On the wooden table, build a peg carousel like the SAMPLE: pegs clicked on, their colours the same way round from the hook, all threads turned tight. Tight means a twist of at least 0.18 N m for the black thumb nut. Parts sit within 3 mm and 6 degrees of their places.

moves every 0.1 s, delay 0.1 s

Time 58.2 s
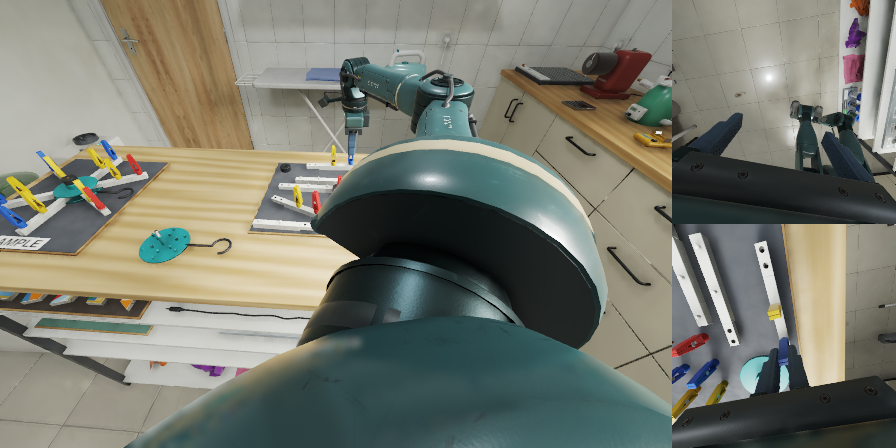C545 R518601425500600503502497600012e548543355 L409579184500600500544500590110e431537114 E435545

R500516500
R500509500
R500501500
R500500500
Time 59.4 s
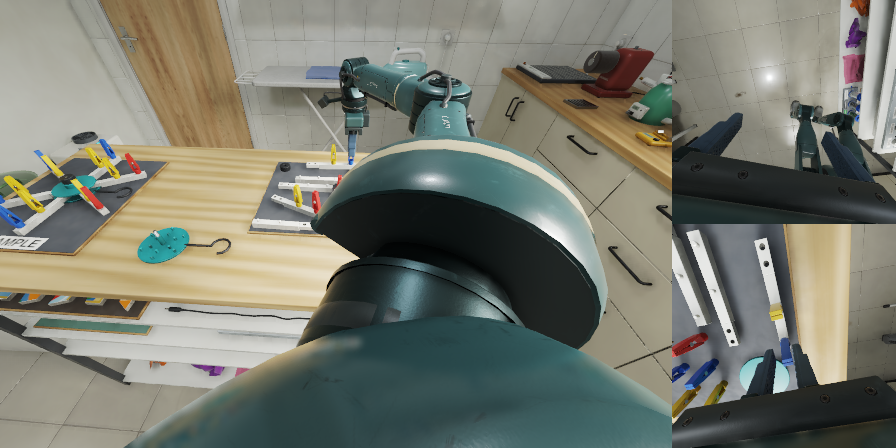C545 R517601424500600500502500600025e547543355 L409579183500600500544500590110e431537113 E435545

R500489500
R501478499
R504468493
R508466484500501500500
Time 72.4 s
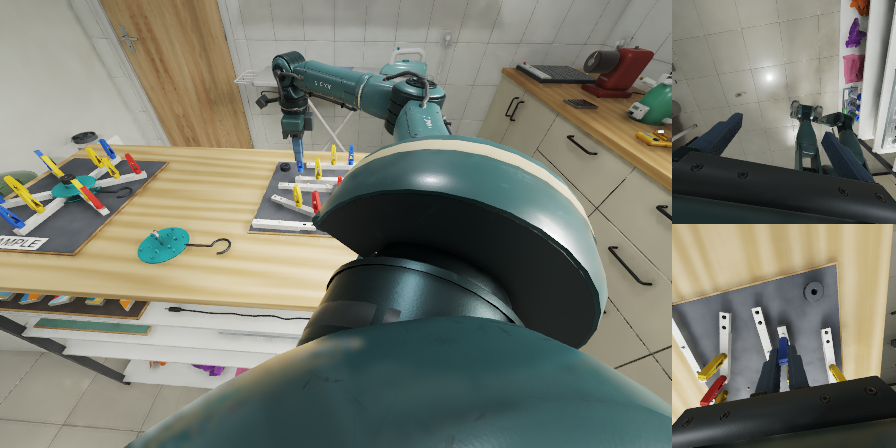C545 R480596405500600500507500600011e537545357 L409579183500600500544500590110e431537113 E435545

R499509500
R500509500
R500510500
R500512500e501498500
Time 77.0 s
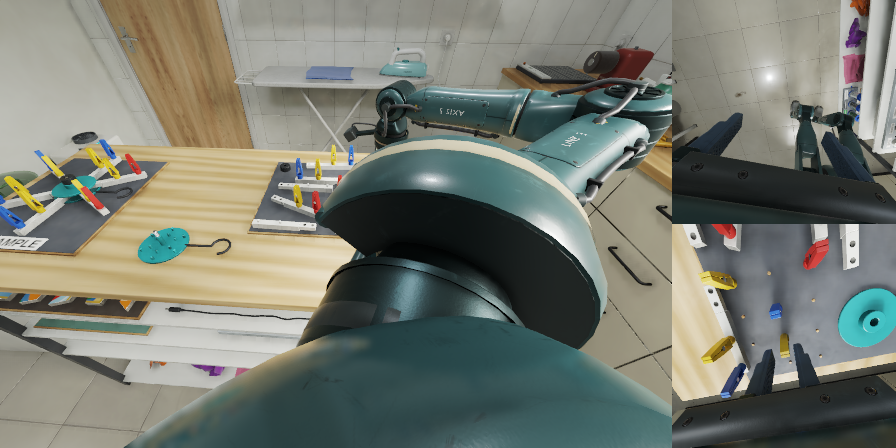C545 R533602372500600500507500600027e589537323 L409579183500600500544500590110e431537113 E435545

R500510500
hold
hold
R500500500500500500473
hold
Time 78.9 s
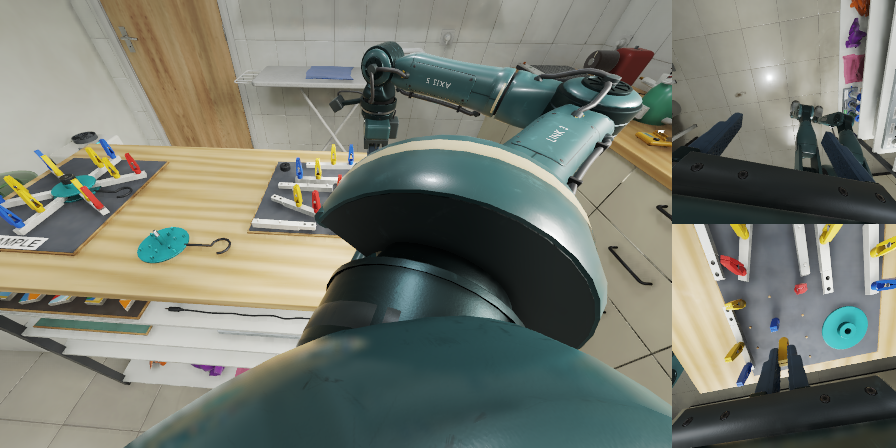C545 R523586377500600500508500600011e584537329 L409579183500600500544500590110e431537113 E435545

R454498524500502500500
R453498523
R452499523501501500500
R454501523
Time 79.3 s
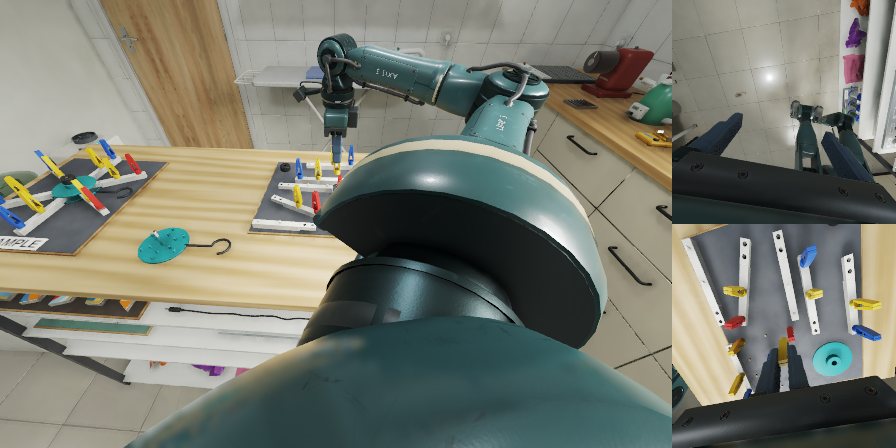C545 R503585388500600499510501599011e567538345 L409579183500600500544500590110e431537113 E435545

R460511521501501501500
R468521517
R482525510
R493522504
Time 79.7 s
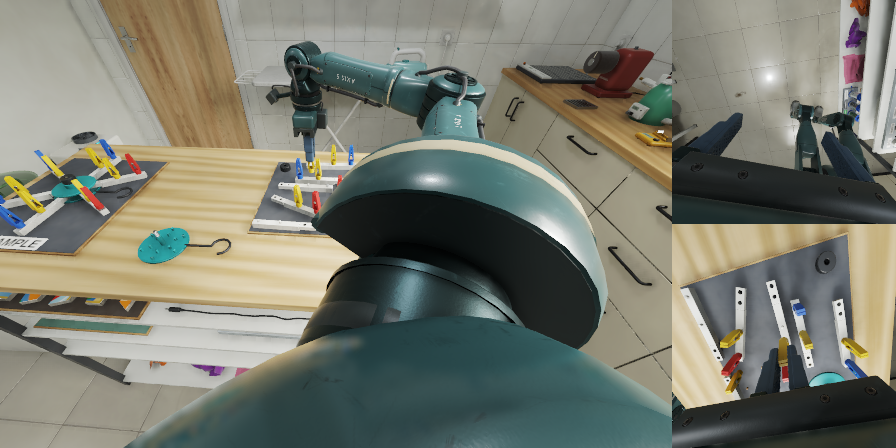C545 R488591396500600500511500599011e550542353 L409579183500600500544500590110e431537112 E435545

R500513501500500500500
R500505500
hold
hold
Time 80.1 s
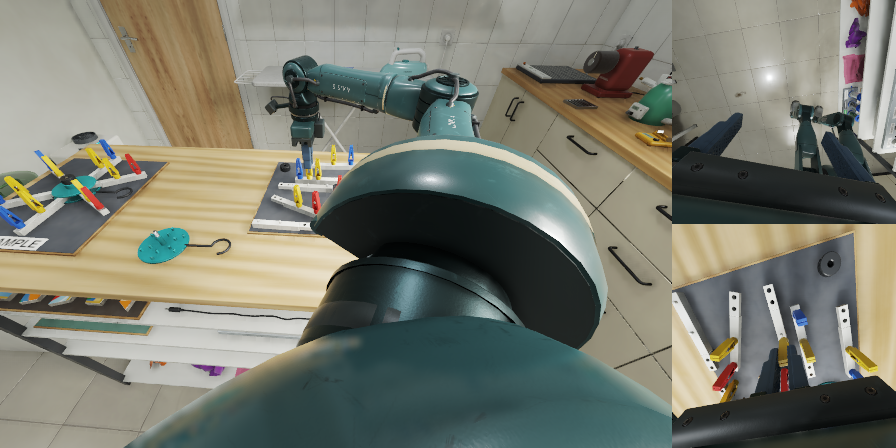C545 R487596396500600500511500599011e549543354 L409579183500600500544500590110e431537113 E435545

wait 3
R498504498
R495508496500499500500
R496509497500498500500
R498508499
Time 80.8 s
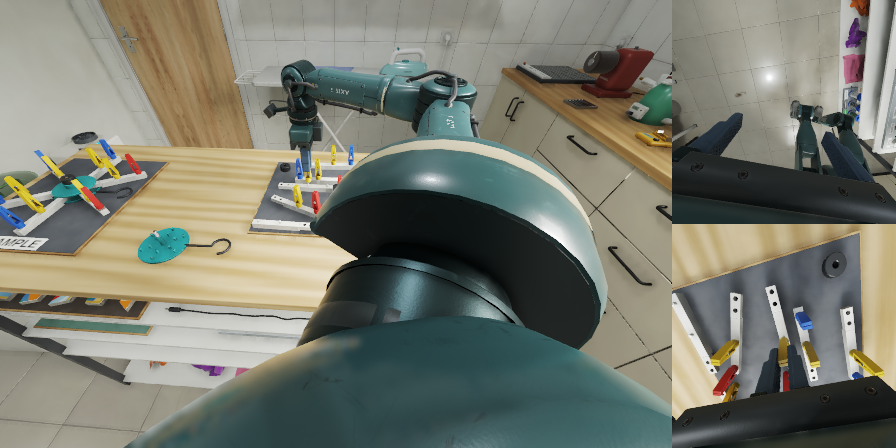C545 R486598395500600500510500599011e548543354 L409579183500600500544500590110e431537113 E435545

R500508500
R500510500
R500512500
R501516500
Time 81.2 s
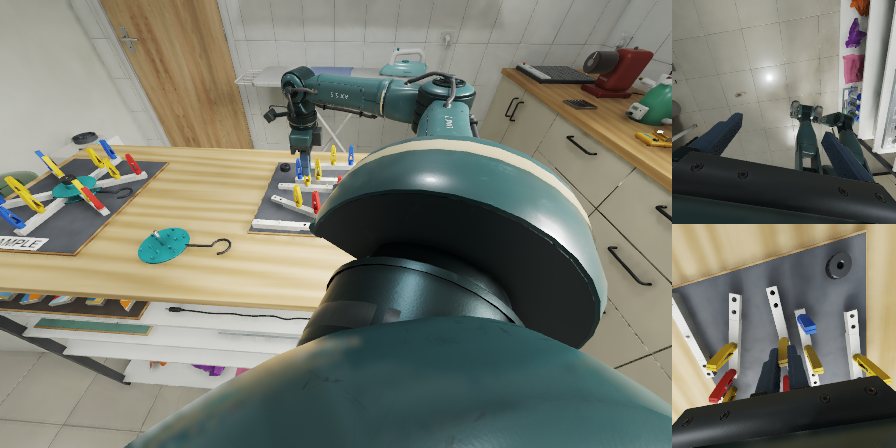C545 R485600396500600501510499600011e548543355 L409579184500600500544500590110e431537113 E435545

R500520500
R500523500
R500519500
R500517500
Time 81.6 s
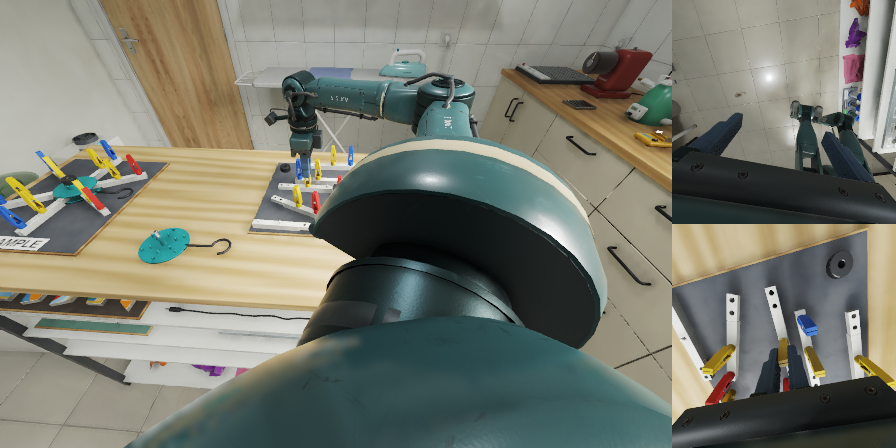C545 R485602396499600501510499600012e548544355 L409579184500600500544500590110e431537113 E435545

R500510500
R500503500
R500501500
hold
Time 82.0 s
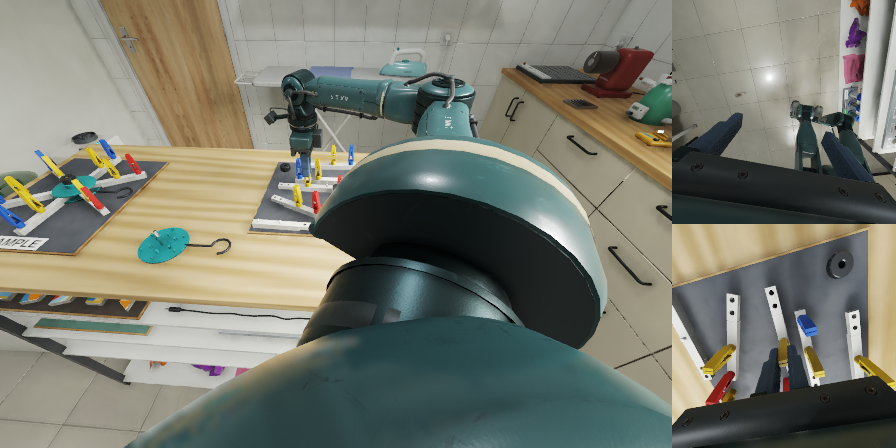C545 R486601395500600500510500600011e548543354 L409579183500600500544500590110e431537113 E435545

hold
R500501499500500500513
hold
hold
hold
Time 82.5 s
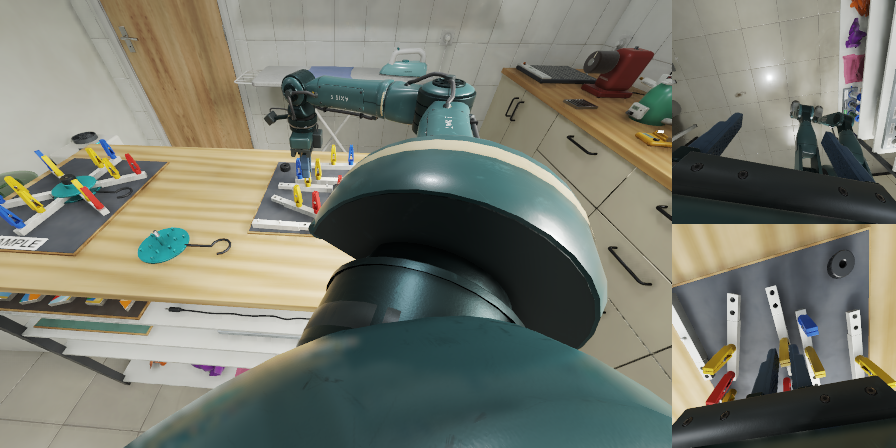C545 R486602395500600500510500600021e548543354 L409579183500600500544500590110e431537113 E435545

R500498500
R500489500
R501478500
R508468496
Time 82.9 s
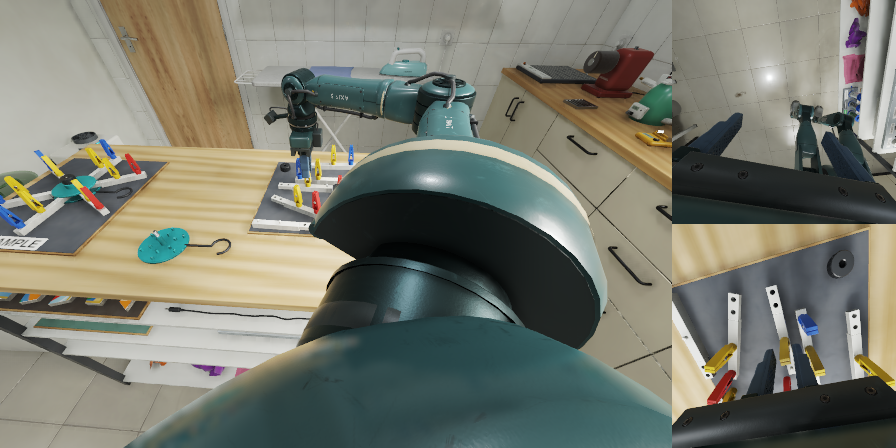C545 R486599395500600500510500600024e548543354 L409579183500600500544500590110e431537112 E435545

R516466490500500499503
R530481482
R541498475500499500500e545492480
R547508471e549492473
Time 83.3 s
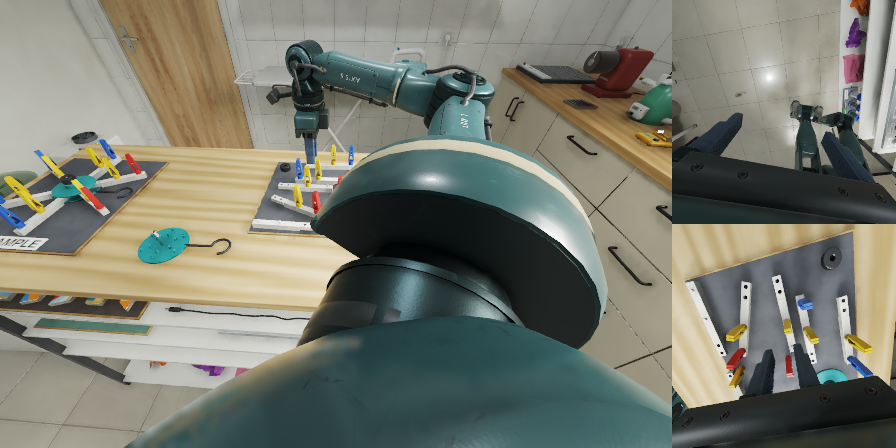C545 R495588390501600501509499600027e561539349 L410579183500600500544500590110e431537113 E435545

R547509470499499500500e547493469
R545509471499498500500
R541510474
R529513482
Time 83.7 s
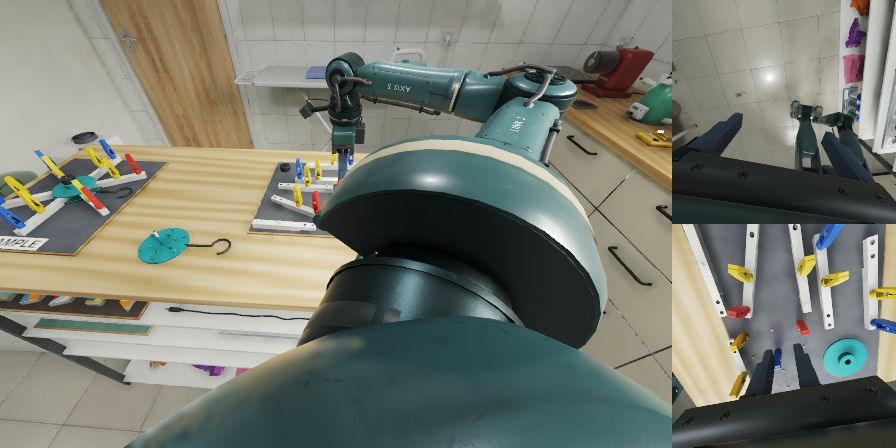C545 R512591378500600501507499600027e575537338 L409579183500600500544500590110e431537113 E435545

R515515490
R506511496
hold
R501501500
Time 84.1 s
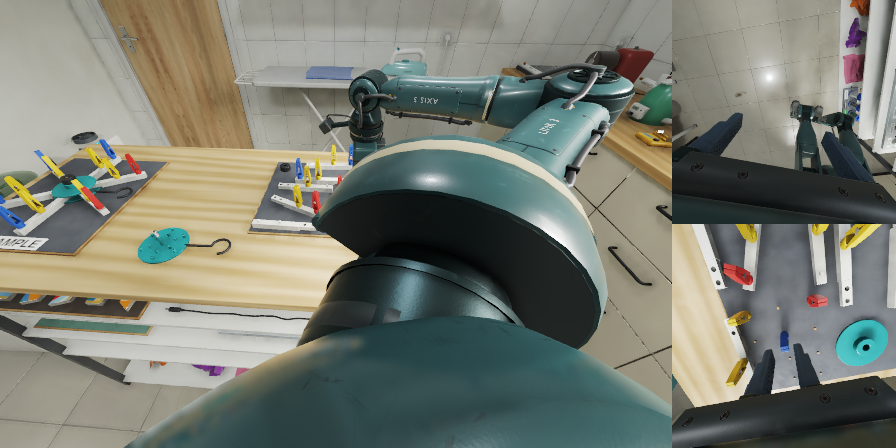C545 R520597373500600500507500600027e582535331 L409579183500600500544500590110e431537112 E435545

hold
hold
hold
R499508501
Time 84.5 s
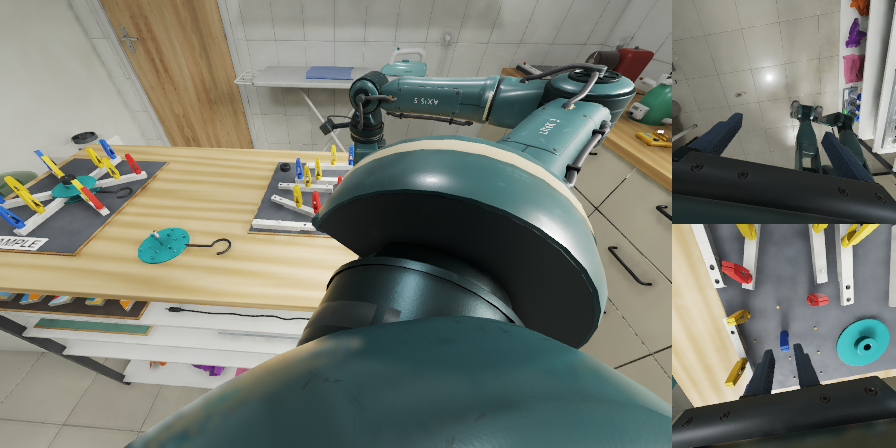C545 R521597373500600500507500600027e582535331 L409579183500600500544500590110e431537113 E435545

R499516501
R500519501
R500517501
R500510500e498504502
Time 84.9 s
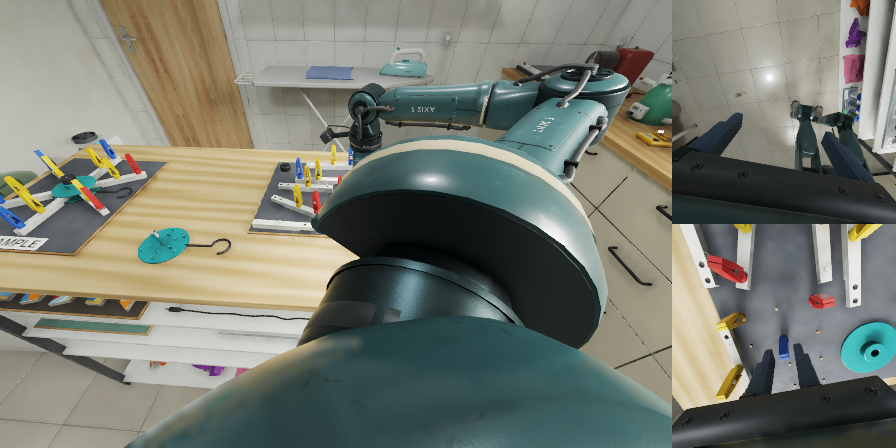C545 R520603373500600500507500600027e581535332 L409579183500600500544500590110e431537113 E435545

hold
hold
R500500500500501500473
hold
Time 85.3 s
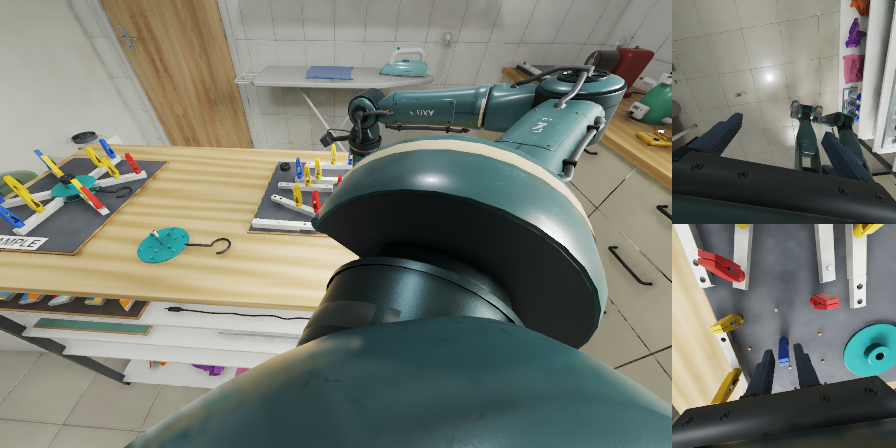C545 R520604373500600500507500600027e581535332 L409579183500600500544500590110e431536113 E435545

R500500500500500500500
hold
hold
hold
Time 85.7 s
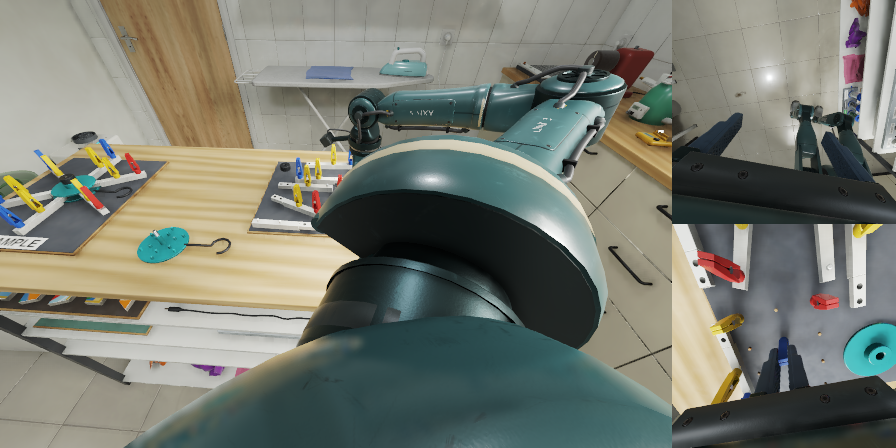C545 R520604373500600500507500600011e581535332 L409579183500600500544500590110e431536113 E435545

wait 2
R500490500
R499479501
R494470506
R487466513
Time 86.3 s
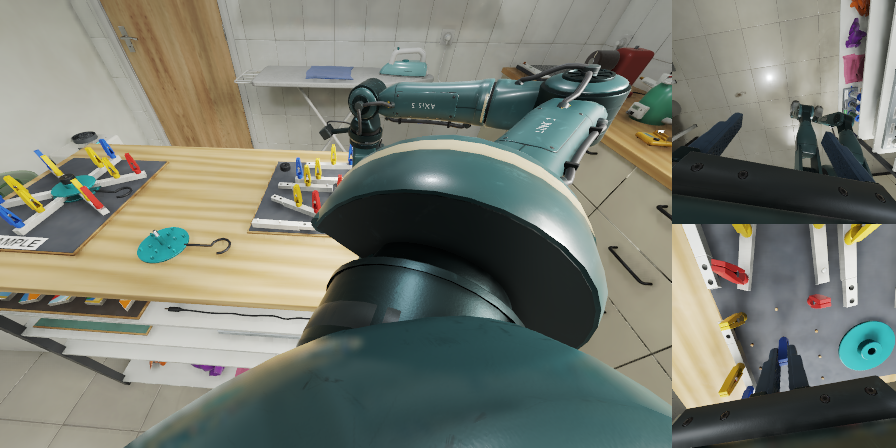C545 R520598374500600500508500600011e581535332 L409579183500600500544500590110e431536113 E435545

R478469523500501500500
R472476530
R468481533
R468486533500501500500
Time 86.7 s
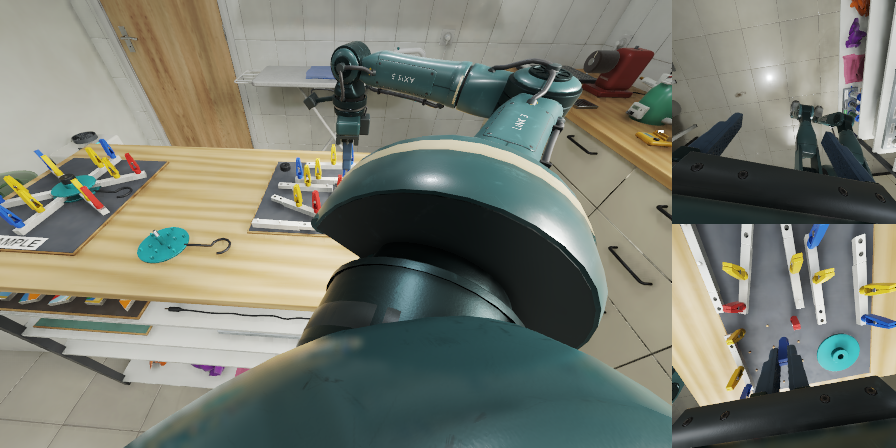C545 R508585386500600500509500600011e569537343 L409579183500600500544500590110e431536113 E435545

R475504526
R484523517
R493528509
R498523503501500500500
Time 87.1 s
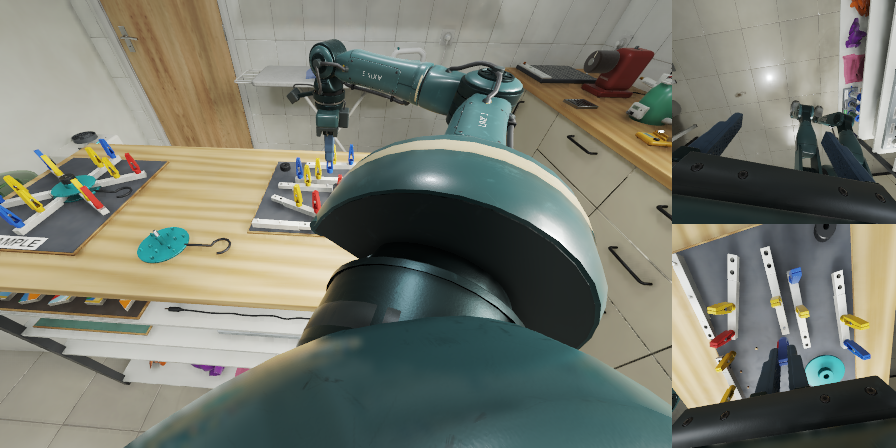C545 R501590394500600499509501600011e561539349 L409579183500600500544500590110e431536113 E435545

R500513500
hold
hold
R500500500
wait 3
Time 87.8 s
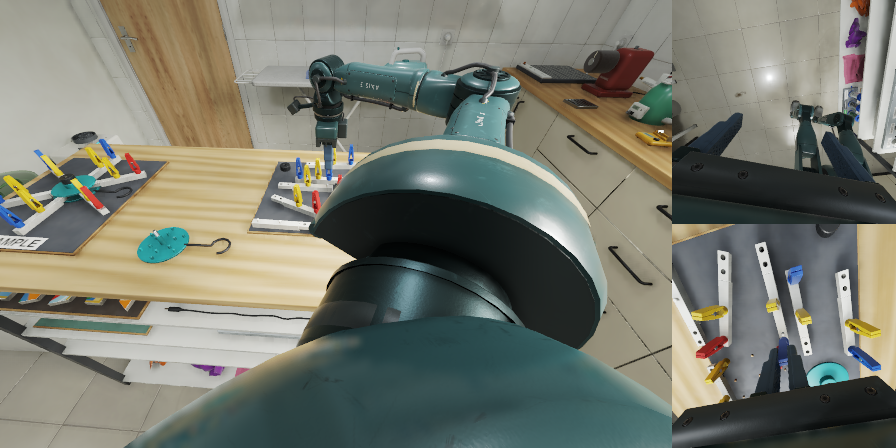C545 R501595394500600500509500600011e560539349 L409579183500600500544500590110e431536113 E435545

R496504500
R493508499500499500500
R495510499
R498509500
R500509500
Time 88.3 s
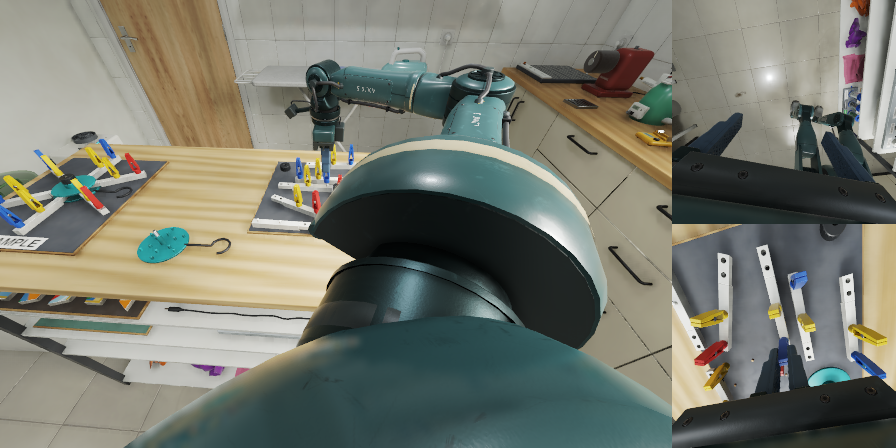C545 R499597394500600500509500600011e559540349 L409579183500600500544500590110e431536113 E435545

R500510500
R500512500
R500517500
R500520500
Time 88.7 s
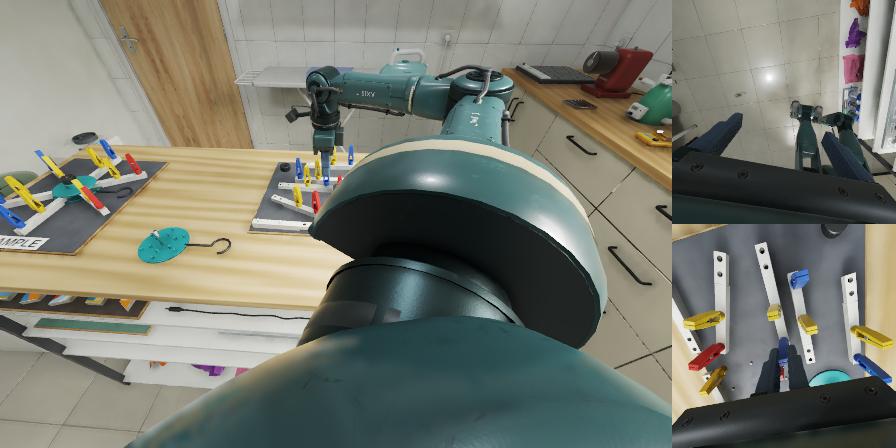C545 R499600395500600501509499600011e559540350 L409579184500600500544500590110e431537113 E435545

R500523500
R499520500
R500516500
R499509500
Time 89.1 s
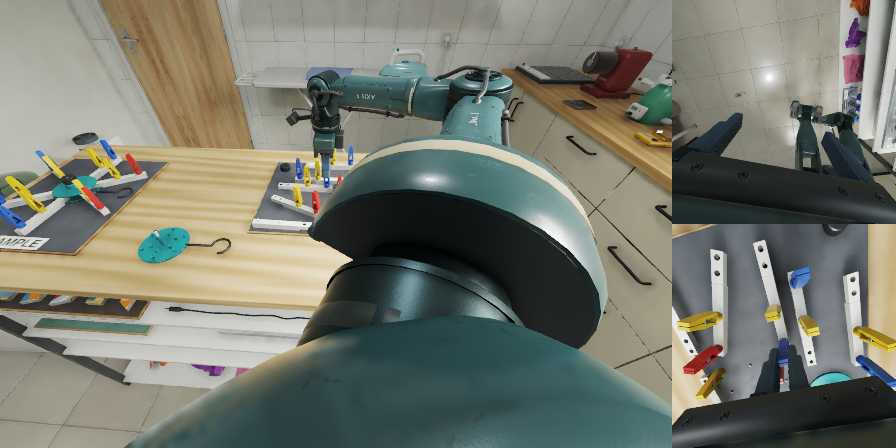C545 R499601395499600501509499600011e559540351 L409579184500600500544500590110e431537114 E435545

R500502500
R500501500
hold
hold
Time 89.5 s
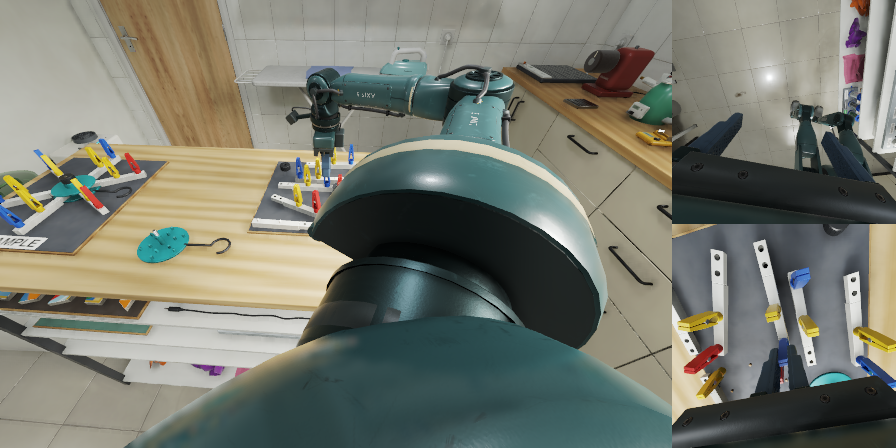C545 R499601394500600500509500600011e559540349 L409578183500600500544500590110e431536113 E435545

hold
R500501500500500500513
hold
R500500500
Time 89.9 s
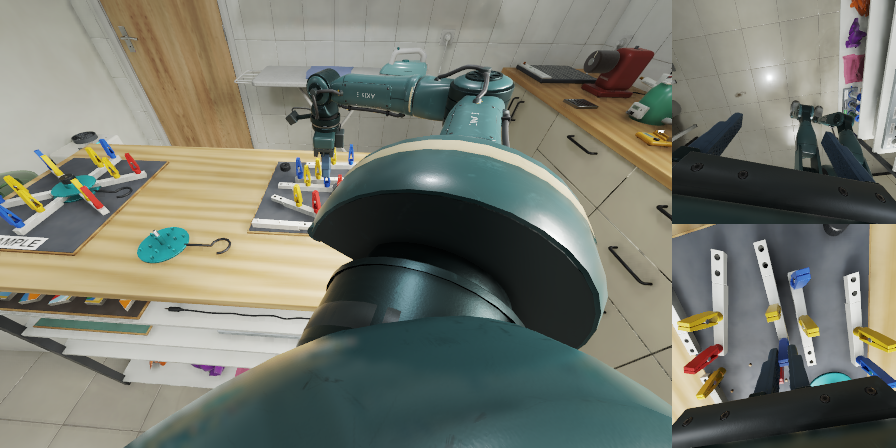C545 R499601394500600500509500600022e559540349 L409578183500600500544500590110e431536113 E435545

hold
R500498500
R500487500
R502477499
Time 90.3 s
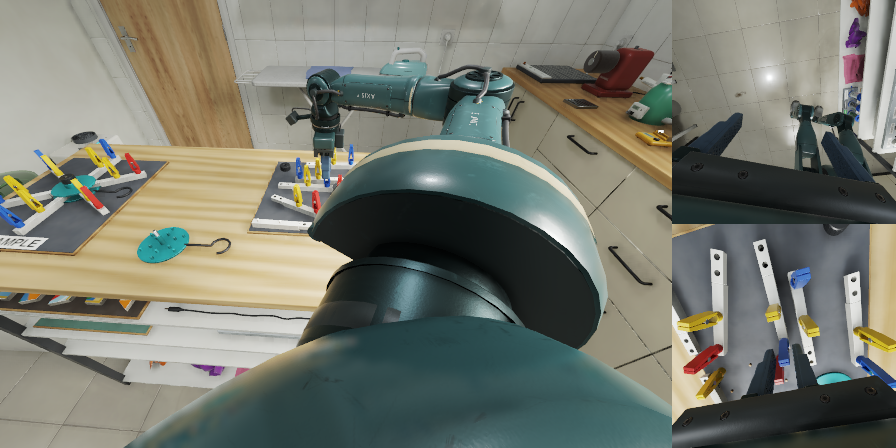C545 R499601394500600500509500600024e559540350 L409579183500600500544500590110e431536113 E435545

R514478493500500500503
R526487487500499500500e524495487
R525501488e522497487
R514512493499499500500
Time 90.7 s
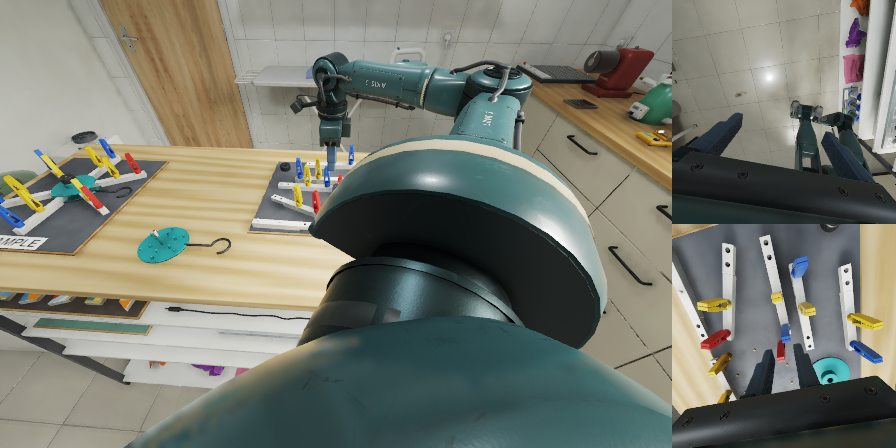C545 R505593391500600501508499600027e565538346 L409579183500600500544500590110e431536113 E435545

R505512497
R502506499
hold
hold
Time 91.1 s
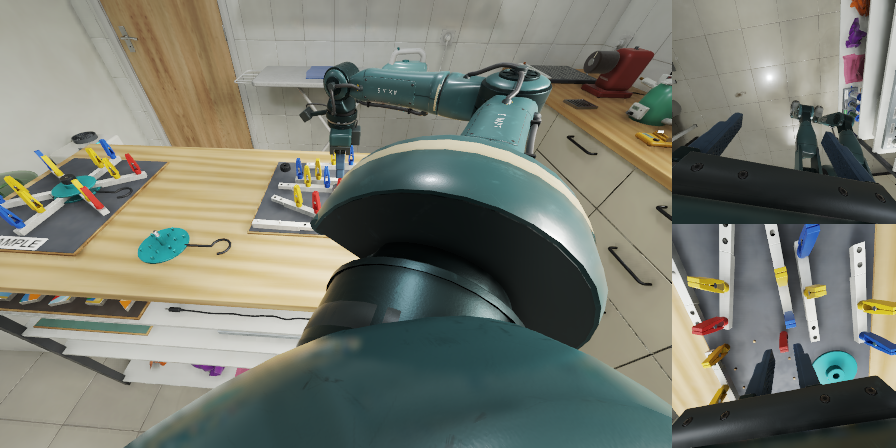C545 R508597389500600500507500600027e568538344 L409579183500600500544500590110e431537112 E435545

hold
R500508500
R500516500
R500519500
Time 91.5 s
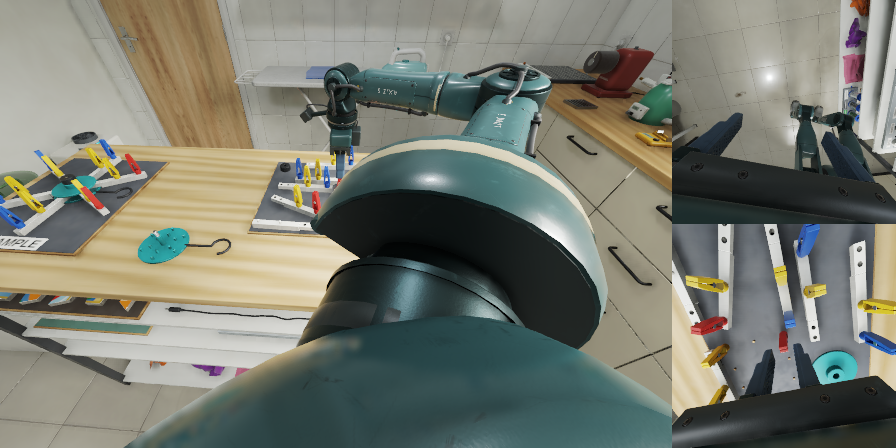C545 R508599389500600500507500600027e568538344 L409579183500600500544500590110e431537113 E435545

R500517500
R500510500
hold
hold
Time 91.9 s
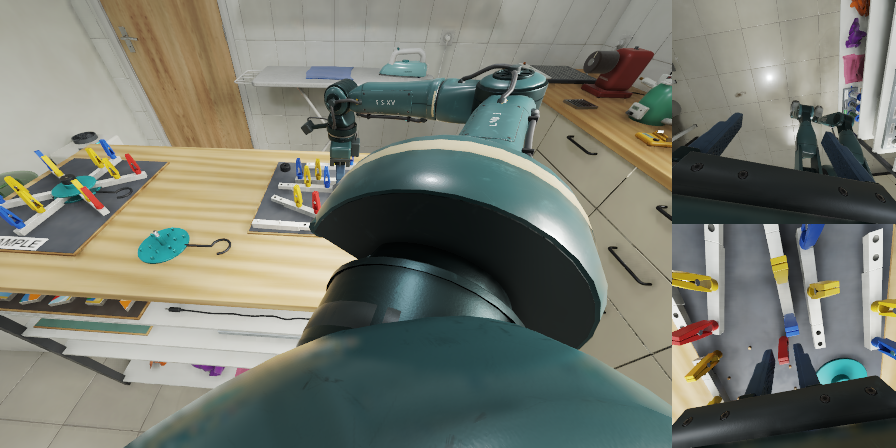C545 R508605389500600500507500600027e567538345 L409579183500600500544500590110e431537113 E435545

R500500500500500500473
hold
hold
hold
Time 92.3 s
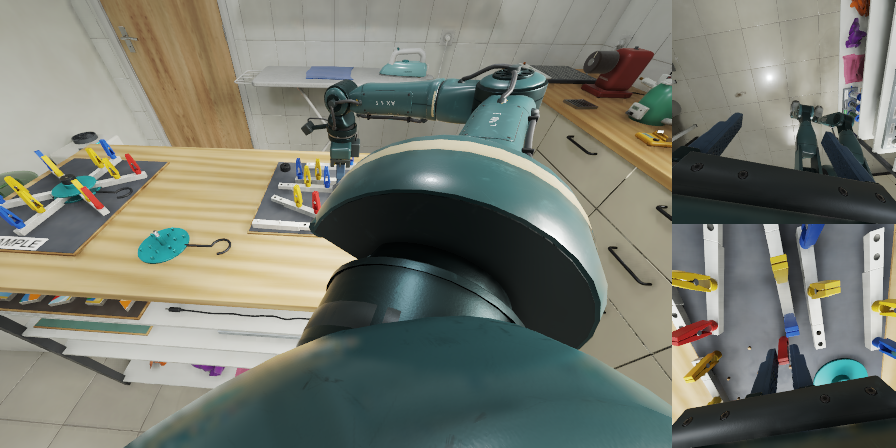C545 R509605389500600500507500600012e567538345 L409579183500600500544500590110e431537113 E435545

hold
hold
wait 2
R500489500
R500477500
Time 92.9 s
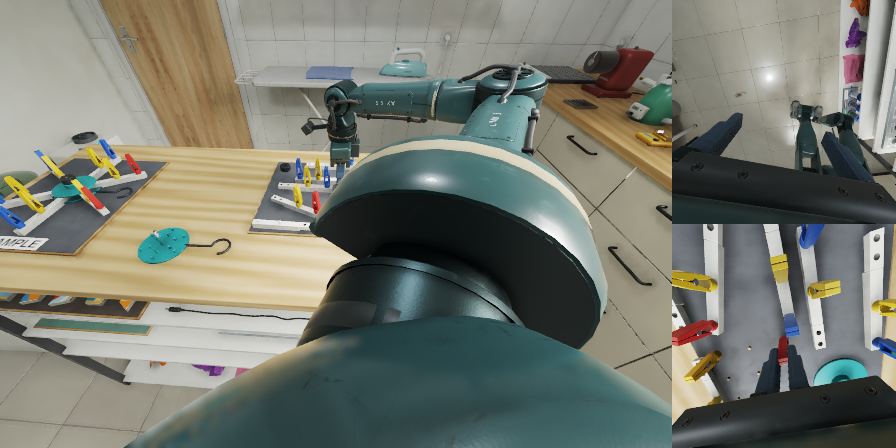C545 R508603389500600500507500600011e567538344 L409579183500600500544500590110e431537112 E435545

R500465499
R497458498
R487459492500501500500
R474466484
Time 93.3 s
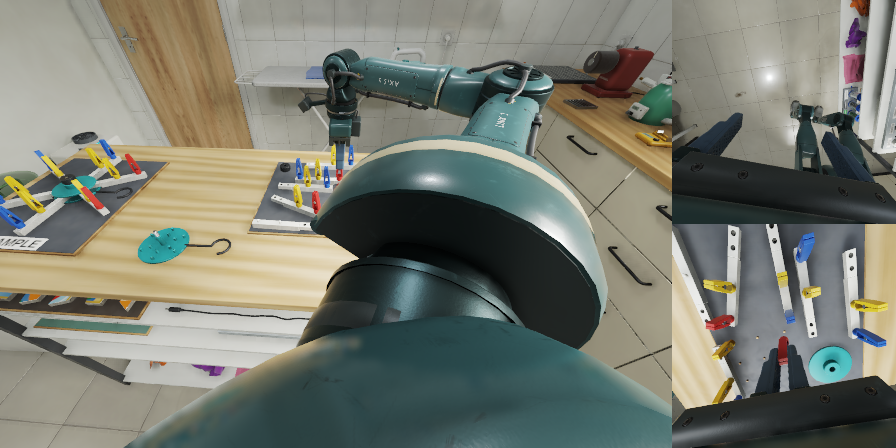C545 R507589389500600500508500600011e568537344 L409579183500600500544500590110e431537113 E435545

R462479477500501500500
R457492474500501500500
R455498473500501500500
R454499472500501500500
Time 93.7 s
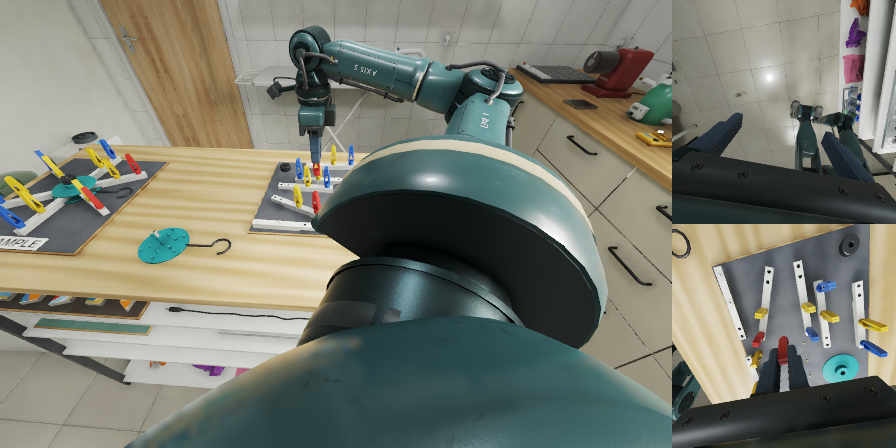C545 R491581379500600500509500600011e560539349 L409579183500600500544500590110e431537113 E435545

R454499472500502500500
R454499472
R455500472499501500500e461504511 Le501500500
R458505473
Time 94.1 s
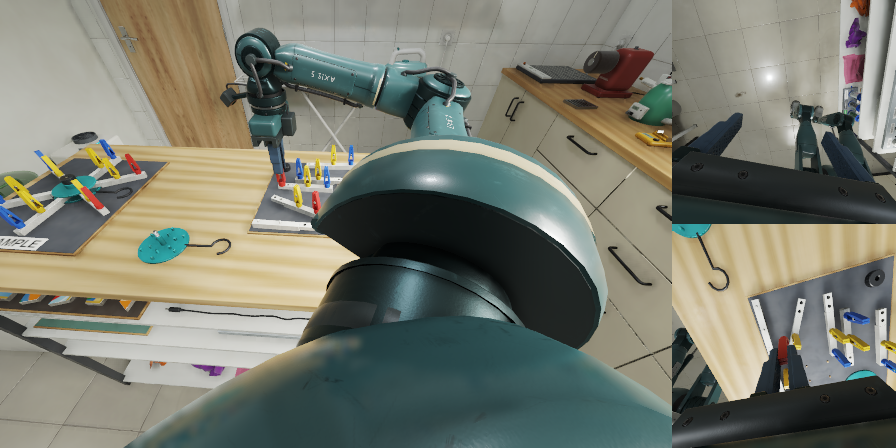C545 R471581367501600500511499599011e545542355 L409579183500600500544500590110e431537113 E435545

R467518480500501501500
R478532487
R490533494
R497525498
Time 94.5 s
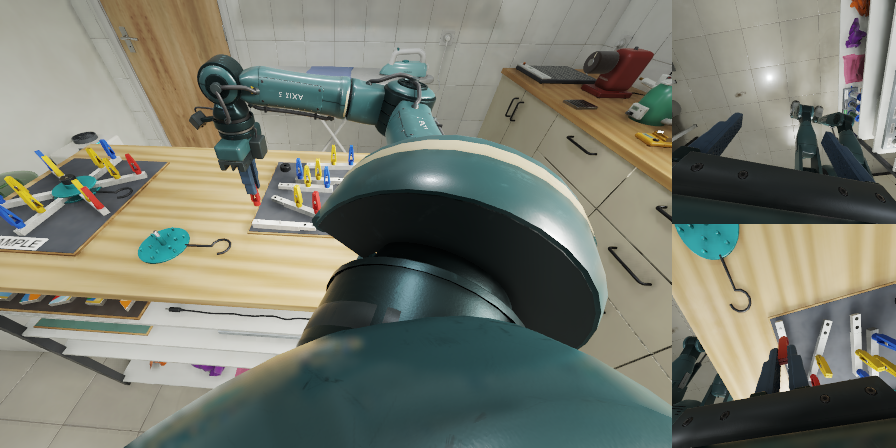C545 R459590360501600500512500599011e533545357 L409579183500600500544500590110e431537113 E435545

R500513500
R501505500
hold
hold
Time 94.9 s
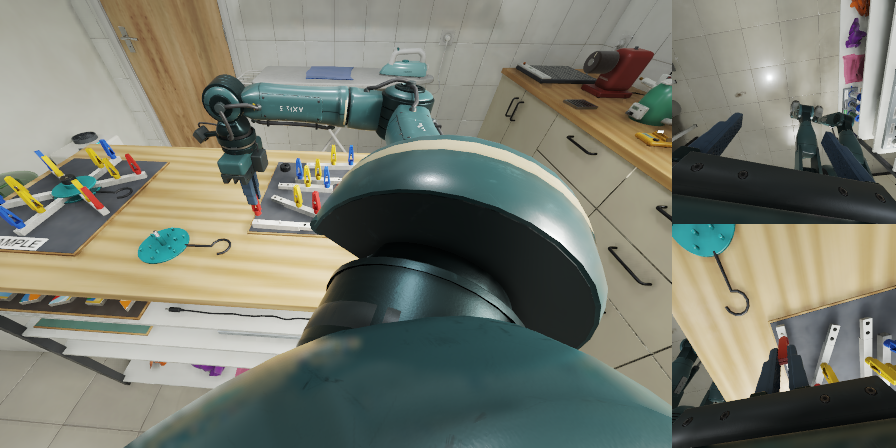C545 R459595360500600500512500599011e533546357 L409579183500600500544500590110e431537113 E435545

R500500501
hold
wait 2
R498505498
R497509497500499500500
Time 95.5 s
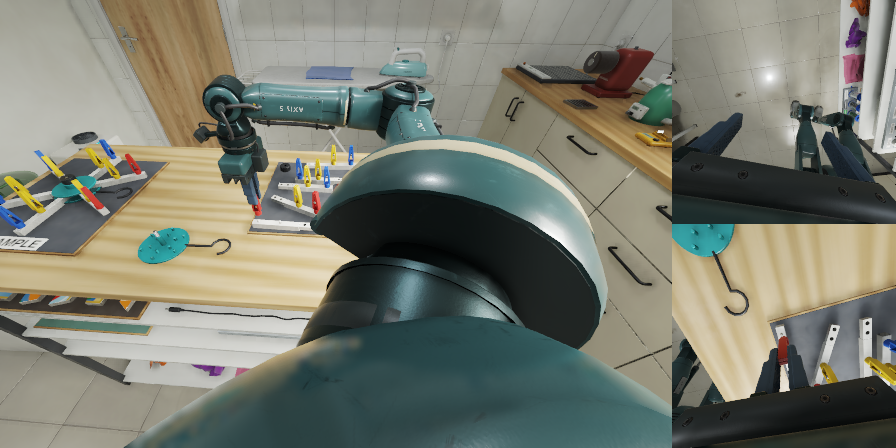C545 R459595360500600500512500599011e533546357 L409579183500600500544500590110e431537113 E435545

R498510498
R499508500
R500509500
R500510500
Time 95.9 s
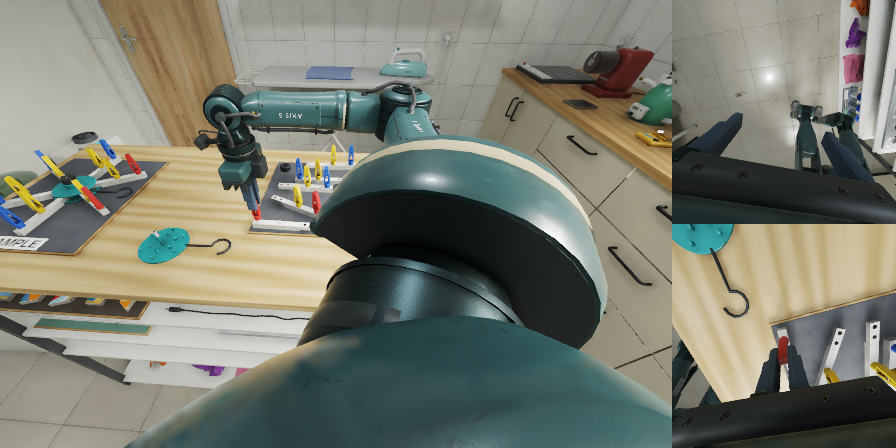C545 R458600359500600500511500599011e533547357 L409579183500600500544500590110e431537113 E435545

R500513500
R500516500
R500519500
R501521500
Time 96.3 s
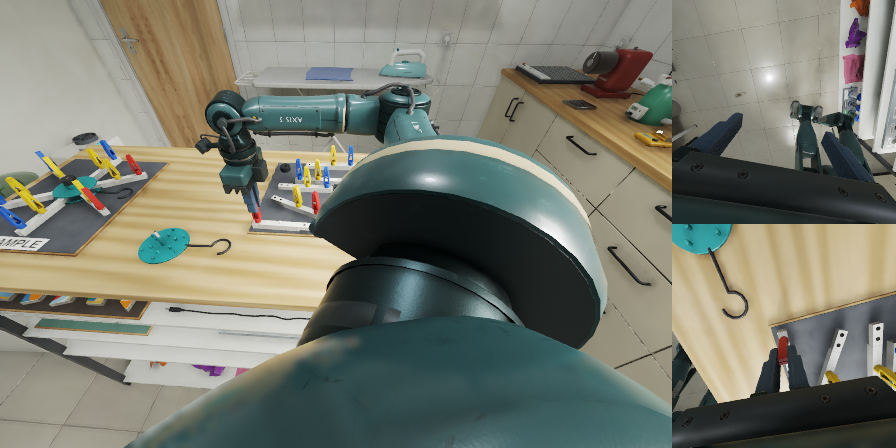C545 R457601360499600501512499599011e532548358 L409579184499600500544500590110e431537113 E435545

hold
R501517501
R501510501
R501504500
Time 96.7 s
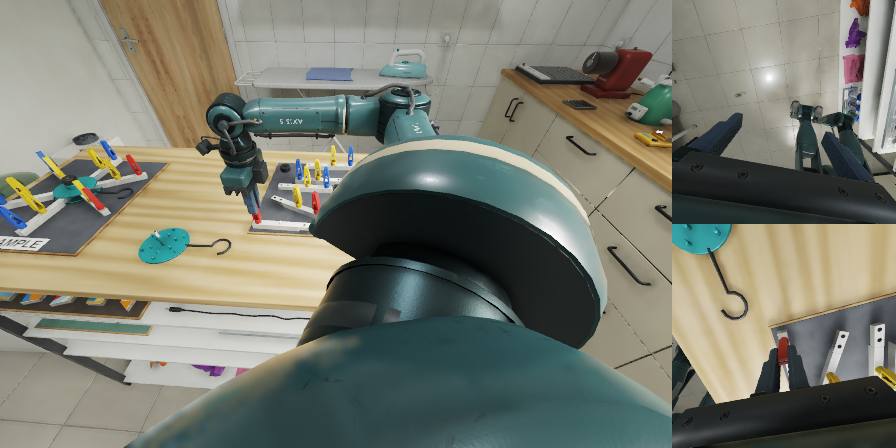C545 R457602360499600501512499599011e532548358 L409579184500600500544500590110e431537113 E435545

R501502500
hold
hold
R501502500500500499513
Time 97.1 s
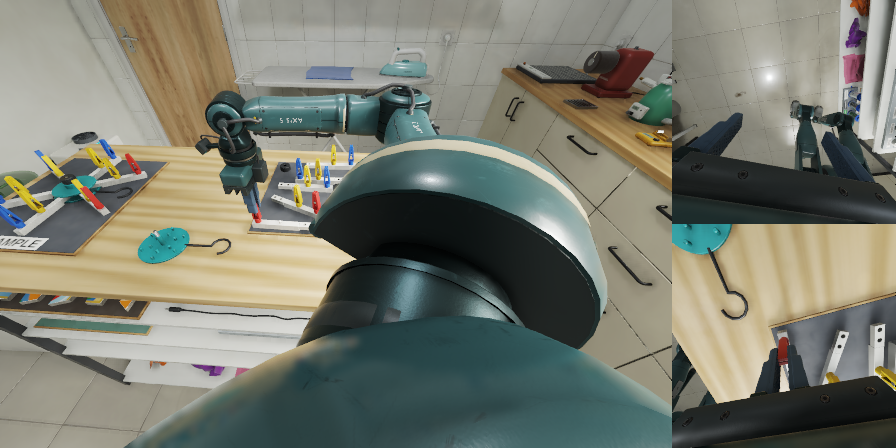C545 R458601359499600500511500599011e533548357 L409579183500600500544500590110e431537113 E435545

hold
R501502500
hold
R500498500
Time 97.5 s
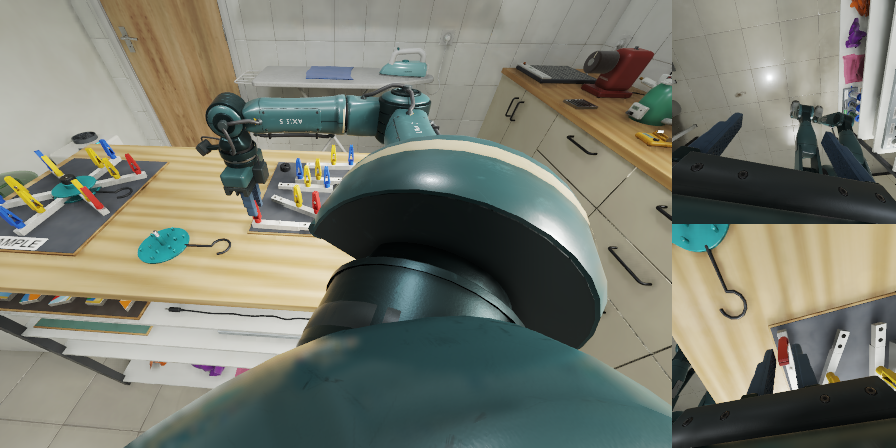C545 R458602359500600500511500599024e533548357 L409579183500600500544500590110e431537113 E435545

R500490500
R501479500
R505469500
R513466500500500500503
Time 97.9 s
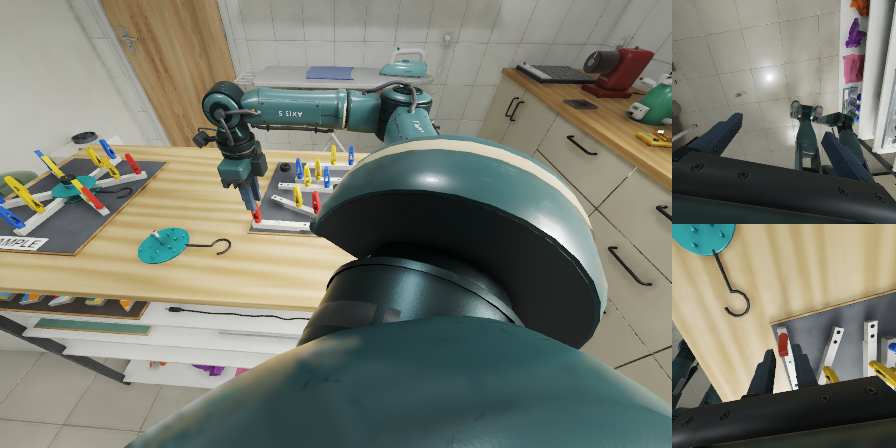C545 R458596359500600500511500599024e533547357 L409579183500600500544500590110e431537113 E435545

R529478501500499500500
R544495501
R552505501499499500500
R553507501499498500500
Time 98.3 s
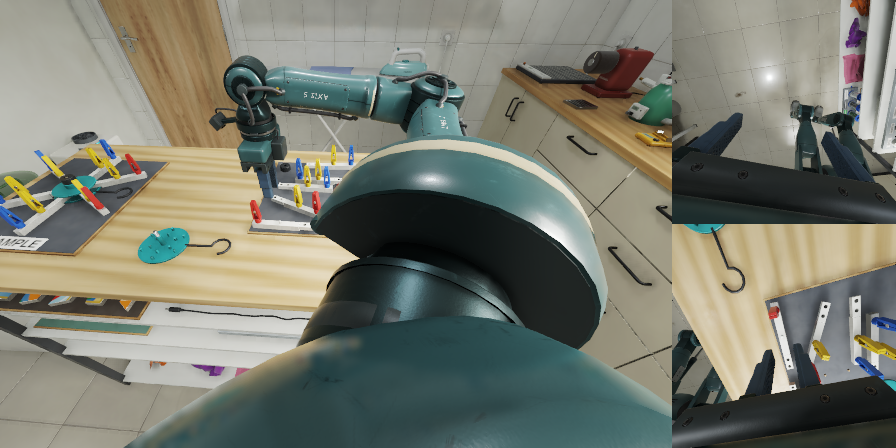C545 R472589359500600500510500599027e544543355 L409579183500600500544500590110e431537113 E435545

R552507501
R551507501500499499500e548488474
R549507501500499499500e543491472
R545508501
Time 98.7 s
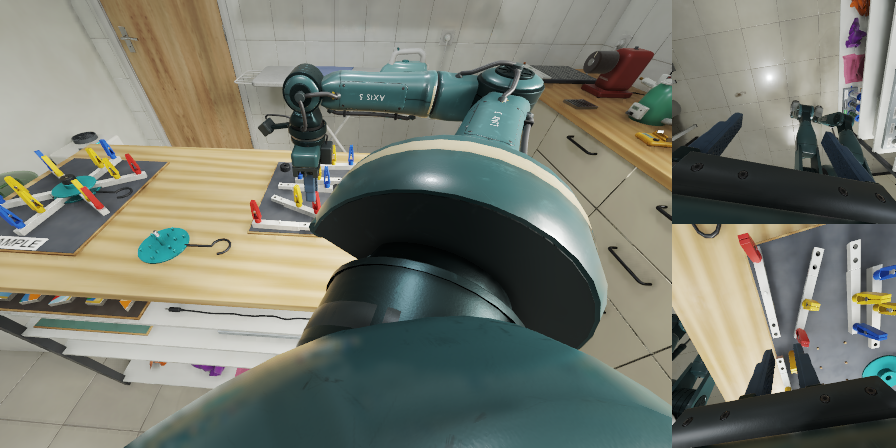C545 R494592359500600500508500600027e565537346 L409579183500600500544500590110e431536113 E435545

R531511500500499500500
R516514500
R506511500
hold
